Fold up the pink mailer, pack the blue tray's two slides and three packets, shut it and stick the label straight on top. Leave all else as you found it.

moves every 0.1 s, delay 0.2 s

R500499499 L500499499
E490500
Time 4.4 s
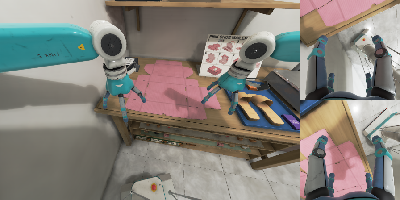C547 R578584329500600500402500480126t500427623i572500623m500572623r428500623e627509280 L478576315499600500598501520126t500573623i573500623m500427623r427500623e420512273 E488547

E465500
E436499
E417499
E418499
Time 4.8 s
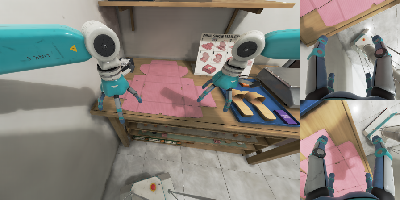C547 R571584334500600500404500473126t500427623i572500623m500572623r428500623e623509289 L472576313500600500596501528126t500573623i573500623m500427623r427500623e417512267 E484547

E441500
hold
hold
hold
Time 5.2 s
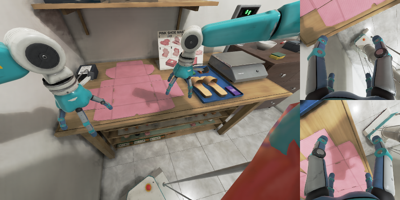C547 R536584350500600500417500444126t500427623i572500623m500572623r428500623e600509323 L448576299500600500583501556126t500573623i573500623m500427623r427500623e411512238 E466547

hold
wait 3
B500500497
B500500490
B500500480
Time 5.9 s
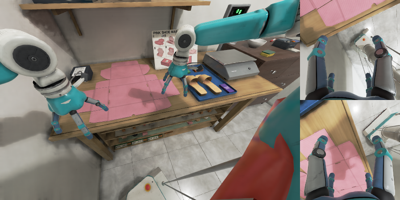C547 R532584351500600500418500442126t500427623i572500623m500572623r428500623e597509326 L446576298500600500581501558126t500573623i573500623m500427623r427500623e411512236 E464547

R502498499 B500500470
L502498499 B500499462
B500497455
L500499501 B500496448
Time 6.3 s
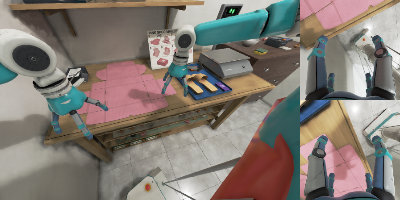C547 R533584351500600500418500442126t500427623i572500623m500572623r428500623e597509326 L446576298500600500581500558126t500573623i573500623m500427623r427500623e411512236 E464547

L500499501 B500495441
R501499499 B500493436
B500491433
R501499500 B500489428
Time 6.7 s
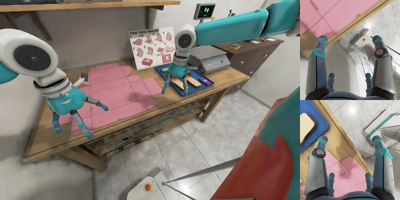C547 R533584351500600500418500442126t500427623i572500623m500572623r428500623e597509326 L447576298500600500581501558126t500573623i573500623m500427623r427500623e411512236 E464547

L501499500 B500486425
B500484426
B500481426
B500479424
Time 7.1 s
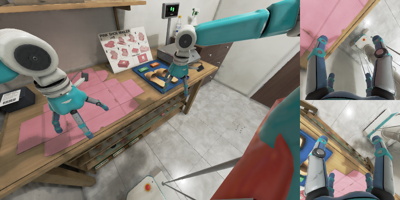C547 R533584351500600500418500442126t500427623i572500623m500572623r428500623e598509326 L447576298500600500581500558126t500573623i573500623m500427623r427500623e411512237 E464547

B499476424
B500473423
B501471417
R502500500 L502498501 B503468424
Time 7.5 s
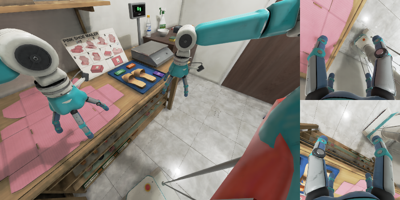C547 R533584351500600500418500442126t500427623i572500623m500572623r428500623e598509326 L447576298500600500581501558126t500573623i573500623m500427623r427500623e411512236 E464547

B505466434
R500499500 B506464440
B506462456
L499499499 B505460467
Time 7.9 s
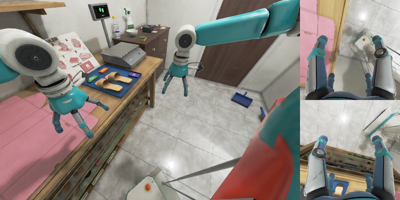C547 R533584351500600500418500442126t500427623i572500623m500572623r428500623e597509326 L447576298500600500581500558126t500573623i573500623m500427623r427500623e411512237 E464547

B504458469
R500499500 L500499499 B504457476
B503455483
B502454491
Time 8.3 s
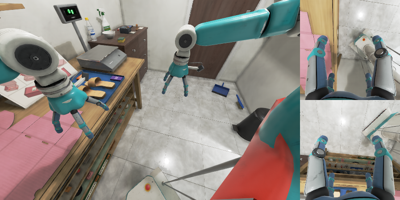C547 R533584351500600500418500442126t500427623i572500623m500572623r428500623e598509326 L447576298500600500581501558126t500573623i573500623m500427623r427500623e411512237 E464547

R499498499 B502454494
B503454495
B511453501
B525453510
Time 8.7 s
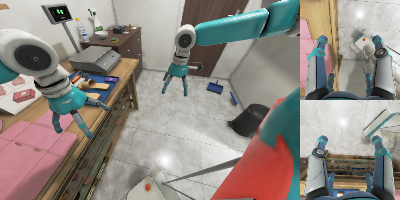C547 R533584351500600500418500442126t500427623i572500623m500572623r428500623e598509326 L447576298500600500581501558126t500573623i573500623m500427623r427500623e411512236 E464547

B538454517
B547455520
L497500501 B556456521
R500499499 B561457521
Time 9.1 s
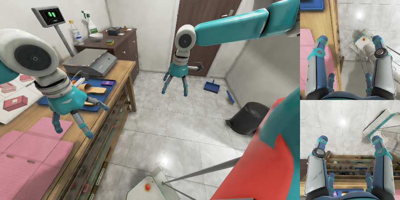C547 R533584352500600501418500442126t500427623i572500623m500572623r428500623e597509327 L447576298499600500581501558126t500573623i573500623m500427623r427500623e410512237 E464547

B561458522
B560459522
B556460522
B546460522
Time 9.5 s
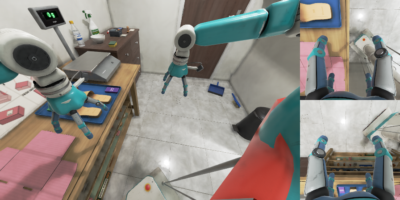C547 R533584352500600500418500442126t500427623i572500623m500572623r428500623e597509326 L447576298500600500581500558126t500573623i573500623m500427623r427500623e411512236 E464547

B535461523
B522461524
B510461526
B504461532
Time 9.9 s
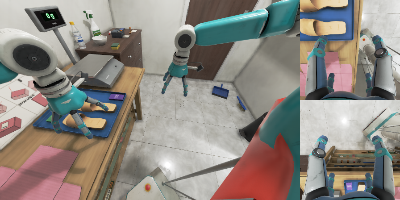C547 R533584351500600500418500442126t500427623i572500623m500572623r428500623e598509325 L447576298500600499581500558126t500573623i573500623m500427623r427500623e411512235 E464547

B502462533
B502463531
B502464540
R500498500 B503465552
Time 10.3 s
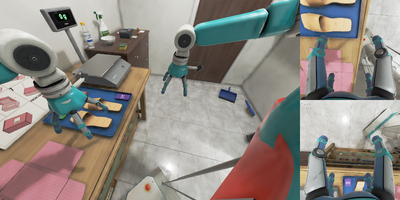C547 R532584352500600500418500442126t500427623i572500623m500572623r428500623e597509327 L446576298500600500581500558126t500573623i573500623m500427623r427500623e411512237 E464547

B503467555
R499499499 L500499499 B503469564
B504470572
B505473574
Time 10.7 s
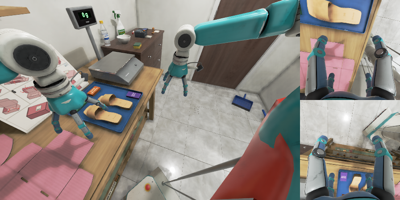C547 R533584352500600500418500442126t500427623i572500623m500572623r428500623e597509326 L447576298500600500581500558126t500573623i573500623m500427623r427500623e411512237 E464547

B505475578
L499499499 B506477581
B506480580
B507482582
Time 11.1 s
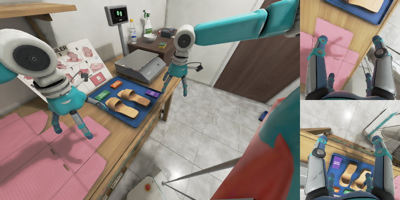C547 R532584351500600500418500442126t500427623i572500623m500572623r428500623e597509326 L446576298500600500581501558126t500573623i573500623m500427623r427500623e411512236 E464547

B507485577
R500499500 B508487574
B508489566
B507491561
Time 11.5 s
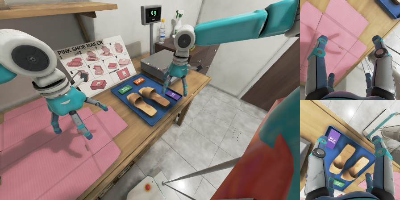C547 R532584351500600500418500442126t500427623i572500623m500572623r428500623e597509326 L446576298500600500581500558126t500573623i573500623m500427623r427500623e410512236 E464547

B506492554
B505494542
R501499499 L501498500 B504496532
B503497521
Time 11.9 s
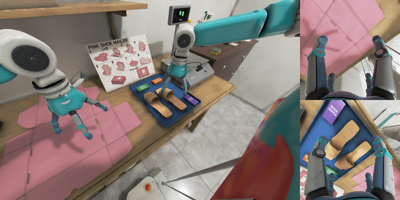C547 R532584352500600500418500442126t500427623i572500623m500572623r428500623e597509326 L446576298500600500581500558126t500573623i573500623m500427623r427500623e410512236 E464547

B502498510
R502498498
L501498499
hold
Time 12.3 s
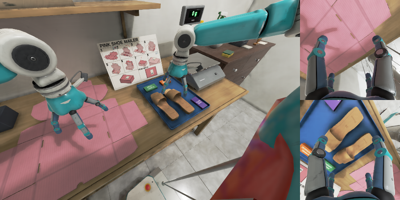C547 R532584351500600500418500442126t500427623i572500623m500572623r428500623e597509326 L446576298500600500581500558126t500573623i573500623m500427623r427500623e411512236 E464547

hold
hold
hold
hold
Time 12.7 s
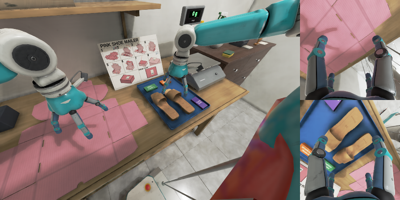C547 R533584351500600500418500442126t500427623i572500623m500572623r428500623e597509326 L446576298500600500581501558126t500573623i573500623m500427623r427500623e411512236 E464547

B500500500 E502500
E517501
E545503
E579506
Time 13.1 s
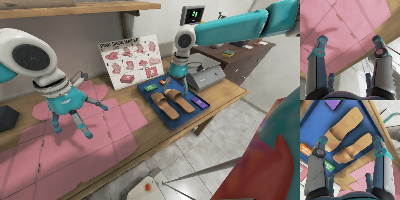C547 R533584351500600500418500442126t500427623i572500623m500572623r428500623e597509326 L446576298500600500581501558126t500573623i573500623m500427623r427500623e411512236 E464547

E611508
E631509
E640510
E633510
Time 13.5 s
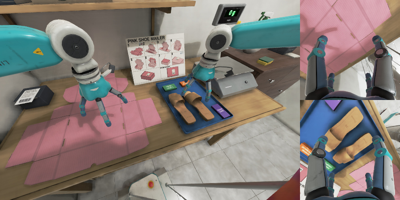C548 R564584339500600500406500467126t500427623i572500623m500572623r428500623e619509297 L466576311500600500594501534126t500573623i573500623m500427623r427500623e415512261 E480548

E613508
E581506
hold
hold
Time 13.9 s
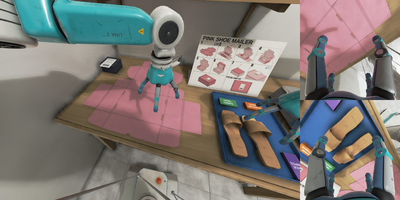C551 R611583289500600500403500523126t500427623i572500623m500572623r428500623e635508223 L515575318499600500597500477126t500573623i573500623m500427623r427500623e445511305 E513551

hold
hold
hold
hold
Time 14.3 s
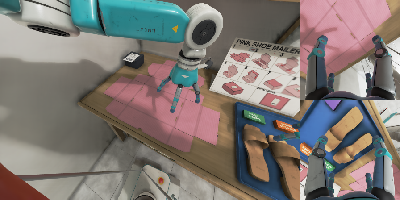C551 R619583271500600500408500538126t500427623i572500623m500572623r428500623e632508203 L528575316500600500593501462126t500573623i573500623m500427623r427500623e456511313 E522551

hold
hold
L501499498499500499500
L503500495497499497500
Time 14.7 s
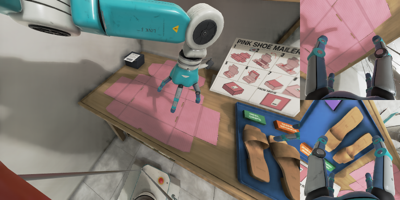C551 R619583271500600500408500538126t500427623i572500623m500572623r428500623e632508203 L528575315500600500593501462126t500573623i573500623m500427623r427500623e457511313 E522551

L506500491495497495500
L509500488494496493500e496503499
L512499485492495490500e495503500
L515498482489493488500e493505499
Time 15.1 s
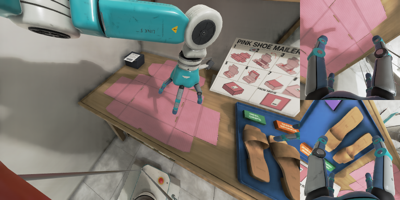C551 R619583271500600500408500538126t500427623i572500623m500572623r428500623e632508203 L529575314504600496593495464126t500573623i573500623m500427623r427500623e456512312 E522551

L518496479486491486500e492508497
L520492478484490484500e491509496
L523488479482488483500e489510495
L524484480481485481500e489511495
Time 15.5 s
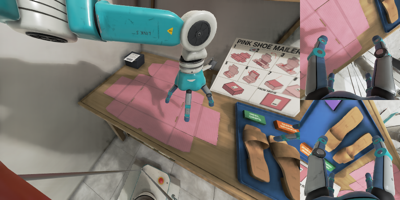C551 R619583271500600500408500538126t500427623i572500623m500572623r428500623e632508203 L537575306522596482594474476126t500573623i573500623m500427623r427500623e453514312 E522551

L525478483479483480500e487512494
L525472487477481480500e486512493
L524468494474478479500e485513493
L522464502473476479500e484513492
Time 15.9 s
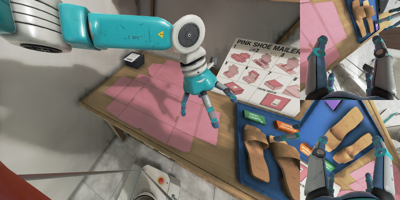C551 R619583271500600500408500538126t500427623i572500623m500572623r428500623e632508203 L548568297552578465584447507126t500573623i573500623m500427623r427500623e449519310 E522551

L518461512472474479500e483514490
L512459522470471479500e482514489
L505462533469469480500e481514488
L497465542468468480500e482514487
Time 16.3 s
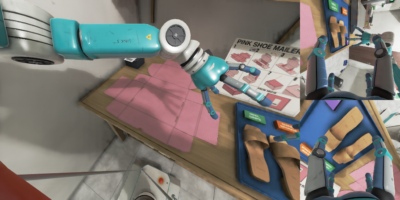C551 R619583271500600500408500538126t500427623i572500623m500572623r428500623e632508203 L558552298584542465554438556126t500573623i573500623m500427623r427500623e442524306 E522551

L488471551468467481500e481513486
L478479558467465483500e481513486
L467487564465464484500e481512486
L456495569462463484500e480509488
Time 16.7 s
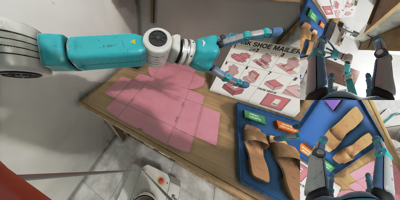C551 R619583271500600500408500538126t500427623i572500623m500572623r428500623e632508203 L558537317600505500501467594126t500573623i573500623m500427623r427500623e434529302 E522551

L448502570460463483500e481504492
L442507568459465484500e482500497
L441511560461468485500e483497501
L442515550463470485500e485494504
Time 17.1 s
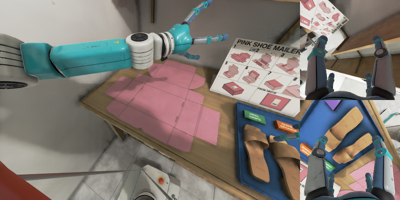C551 R619583271500600500408500538126t500427623i572500623m500572623r428500623e632508203 L540535347585498553449525582126t500573623i573500623m500427623r427500623e426532298 E522551

L445518540465471486500e486493505
L446519530467472488500e486493505
L449520520468474489500e486493504
L451521512469476490500e487492504
